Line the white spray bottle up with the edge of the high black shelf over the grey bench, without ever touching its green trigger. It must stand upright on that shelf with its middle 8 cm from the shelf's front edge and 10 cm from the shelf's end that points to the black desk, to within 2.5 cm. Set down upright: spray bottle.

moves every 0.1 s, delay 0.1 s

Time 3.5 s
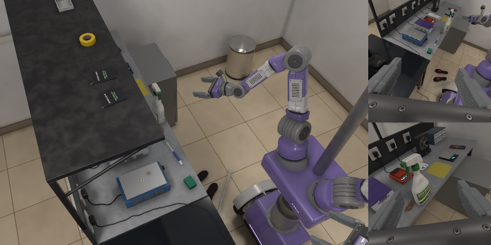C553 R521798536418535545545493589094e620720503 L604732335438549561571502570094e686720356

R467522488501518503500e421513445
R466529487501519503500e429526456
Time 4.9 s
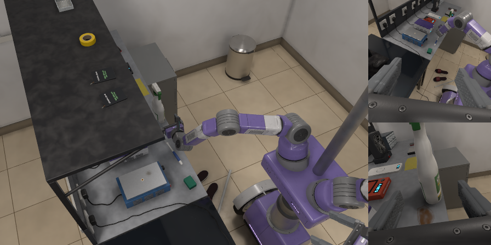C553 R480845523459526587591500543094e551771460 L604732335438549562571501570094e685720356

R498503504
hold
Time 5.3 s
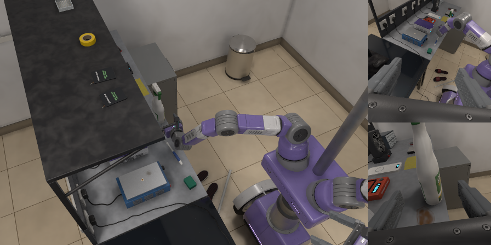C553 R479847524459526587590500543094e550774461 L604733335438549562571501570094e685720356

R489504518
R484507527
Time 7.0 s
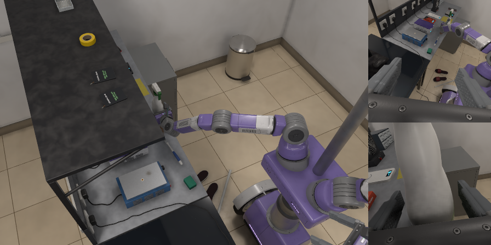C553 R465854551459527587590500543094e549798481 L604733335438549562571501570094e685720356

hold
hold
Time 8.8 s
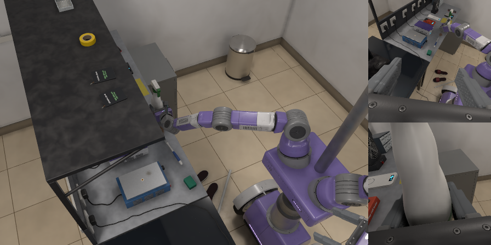C553 R465847552459526587590500543060e549790481 L604724335438549561571501570094e685712356

R500475499e500477499 L501480499e500480500
R501478499e500480500 L501480499e500480500
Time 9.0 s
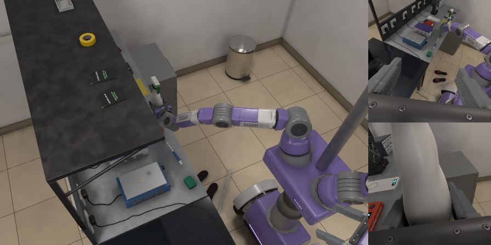C553 R465841552459526587590500543060e549784481 L604719335438549561571501570094e685708356

R500478500e500480500 L501480500e500480500
R501478500e500480500 L501480500e500480500
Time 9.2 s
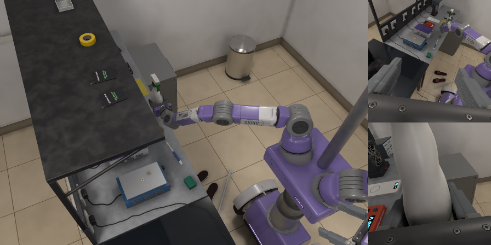C553 R465836551459526587590500543060e549780481 L604714335438549561571501570094e685703356

R501478500e500480500 L501481500e500480500
R500479499e500481499 L501481499e501480500
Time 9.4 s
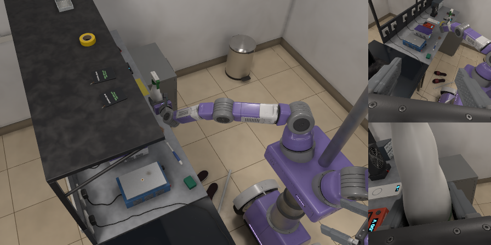C553 R465832552459526587590500543060e549775481 L604710335438549562571501570094e685699356

R500478499e500480499 L501480499e500480500
R501478499e500479500 L501480499e500480500
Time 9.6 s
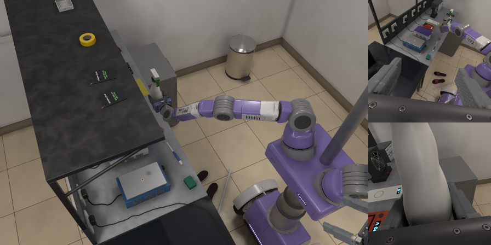C553 R465827552459526587590500543060e549771481 L604706335438549562571501570094e685694356

R501477500e500479500 L501480500e500480500
R501481500e500483500 L501484500e502480500
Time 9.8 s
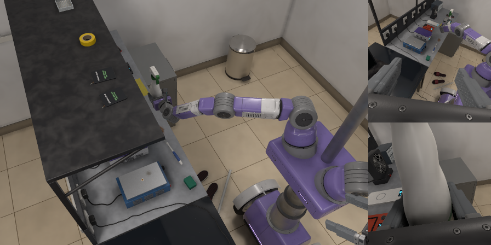C553 R465823551459526587590500543060e549767481 L604701335438549562571501570094e685690356

R500487499e501490500 L501490499e503484500
L501496499
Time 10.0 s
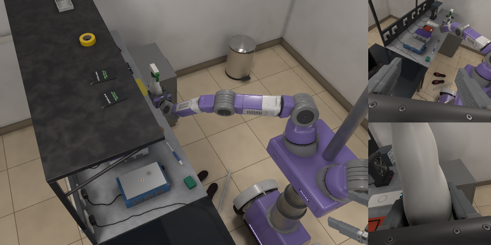C553 R465819552459526587590500543060e549763481 L604697335438549562571501570094e685686356

hold
hold
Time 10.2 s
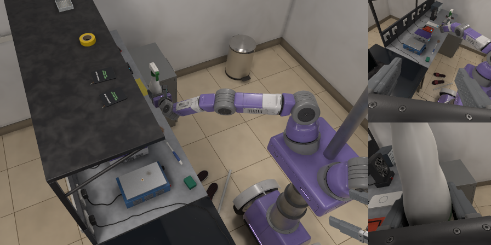C553 R465818551459526587590500543060e549762481 L604696335438549562571501570094e686683356

hold
hold
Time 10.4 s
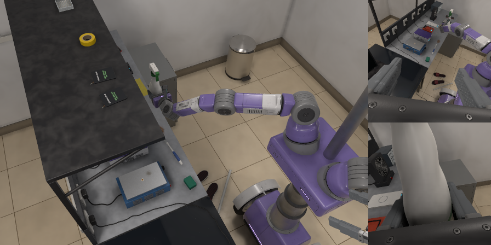C553 R465818552459526587590500543060e549762481 L604696335438549562571501570094e686684356

R502490494501499500500
R503481489501497500500
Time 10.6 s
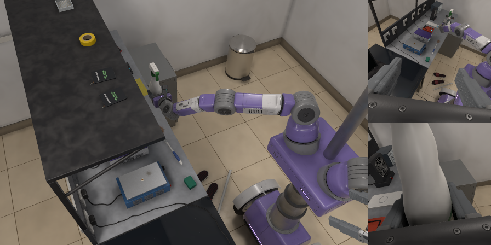C553 R465818552459526587590500543060e549762481 L604696335438549562571501570094e686684356

R505471482500495501500
R508466478500494500500
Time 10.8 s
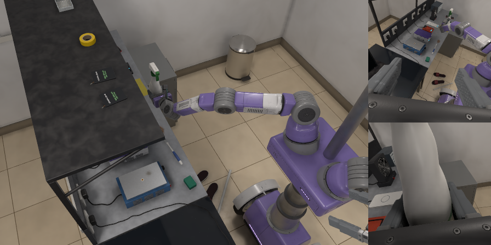C553 R465815549457526586589500545060e549756478 L604696335438549562571501570094e686684356

R508459474500492500500
R509455471501490500500
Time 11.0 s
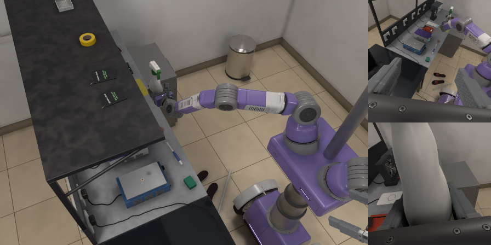C553 R467808544452526584587500549060e549745474 L604696335438549562571501570094e686684356

R510453469501488500500
R510453468500488500500
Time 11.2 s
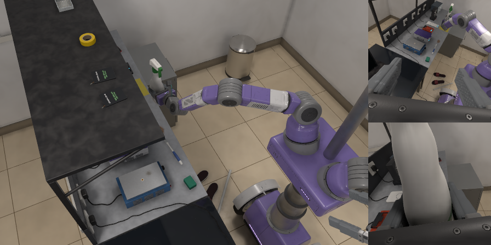C553 R468799538446526580583500556060e551733470 L604696335438549562571501570094e686684356

R510452468500487500500
R510452467500486500500
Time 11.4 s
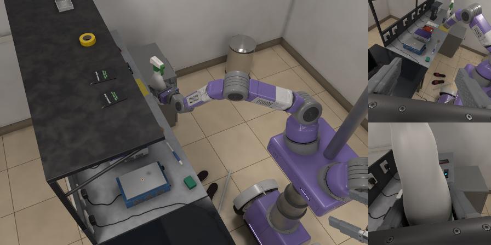C553 R470789531439526575577500564060e556721467 L604696335438549562571501570094e686684356

R509452467500486501500e533452513
R508451466500485501500
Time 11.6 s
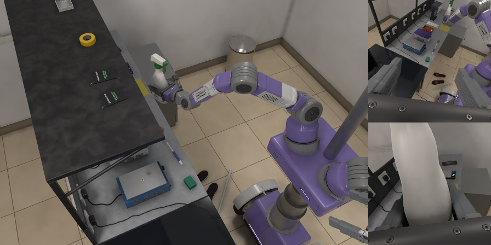C553 R473779524431527567570500572060e562709467 L604696335438549562571501570094e686684356

R508451466501484501500
R509452466501484500500
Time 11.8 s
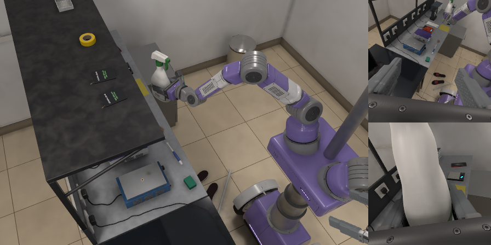C553 R474769517424526559562500579060e570700471 L604696335438549562571501570094e686683356

R509451466500484500500
R509451465500484501500
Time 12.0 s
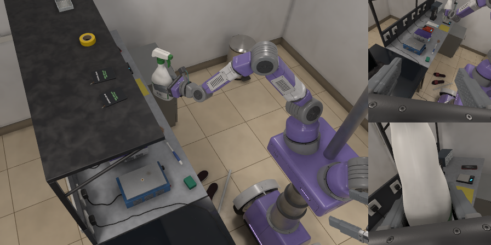C553 R476760509417526550552499586060e579692474 L604696335438549562571501570094e686684356

R509451465500483501500
R509451465500483501500
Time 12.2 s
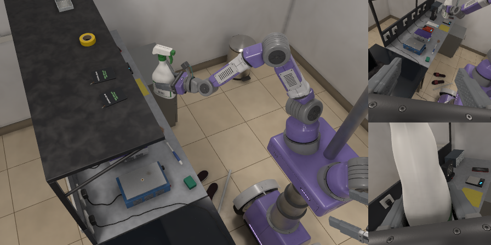C553 R478750502412527540541500591060e588686479 L604696335438549562571501570094e686683356

R510450465500484501500
R510451464501484501500
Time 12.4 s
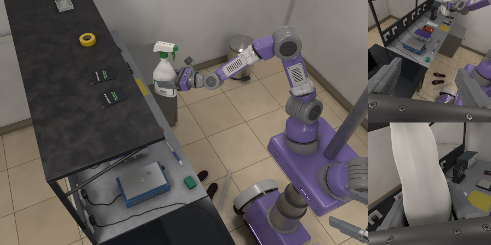C553 R480740495408527528529500596060e597682484 L604696335438549562571501570094e686683356

R511451464501483501500
R511451465500484501500
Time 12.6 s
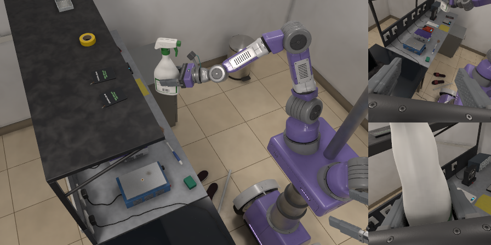C553 R483730487405527517517500598060e605681488 L604696335438549562571501570094e686683356

R510452466500485501500
R508455466500486501500
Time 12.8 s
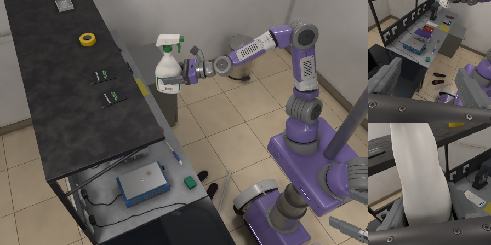C553 R485720480404527505505500600060e611680493 L604696335438549562571501570094e686683356

R506461469500488501500
R504467473500490501500
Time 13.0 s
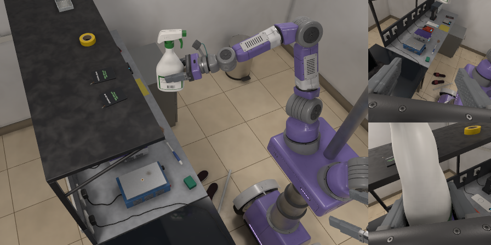C553 R487711472404527495495500600060e614680495 L604696335438549562571501570094e686683356

R504470476500491500500
R502470475500491500500
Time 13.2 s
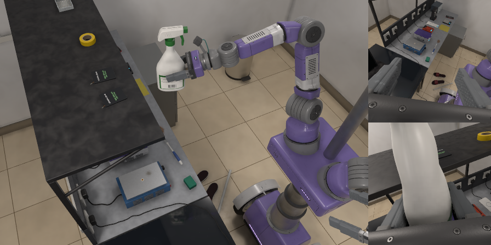C553 R487704466404526488487500599060e615680495 L604696335438549562571501570094e686684356

R500470471500490501500
R498471469500491501500
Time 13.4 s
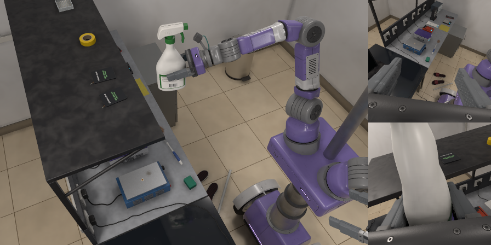C553 R488698461406527481481500598060e615680494 L604696335438549562571501570094e686684356

R497476473500493501500
R496483479500494501500
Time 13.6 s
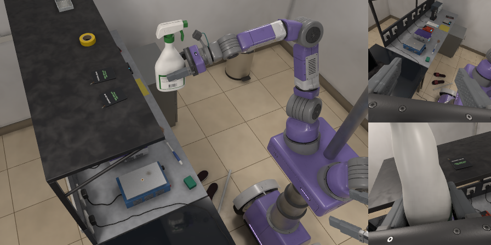C553 R487692455407527475474500597060e613680493 L604696335438549562571501570094e686684356

R495488485500496501500
R495488486500496501500
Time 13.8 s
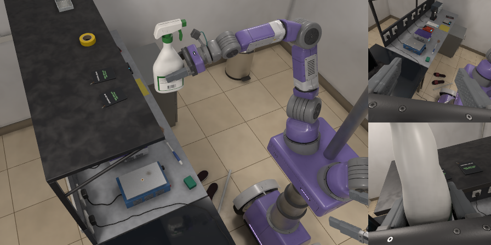C553 R486688450408526471470500595060e611680491 L604696334438549562571501570094e686684356

R495488485500496500500
R495488484500496500500
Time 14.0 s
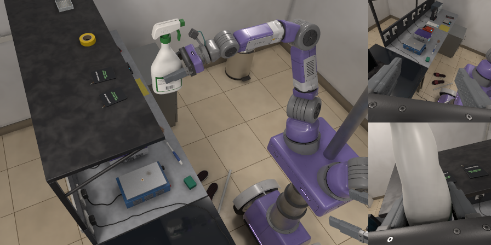C553 R484686447409526468467500594060e609680489 L604696335438549562571501570094e686684356

R494491484500497501500
R491494486500497501500
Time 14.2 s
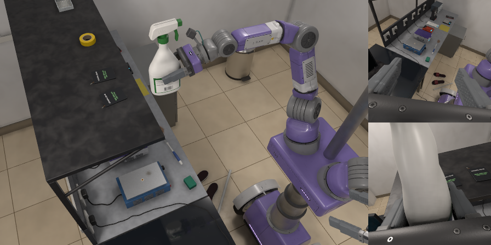C553 R483684443410527465464500593060e607679486 L604696335438549562571501570094e686684356

R490495487500497500500
R489495487500497500500
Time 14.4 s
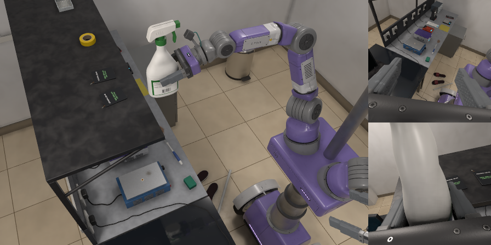C553 R481683439411526464462499593060e604680484 L604696335438549562571501570094e686684356

R490494484499497501500
R491494484499497501500
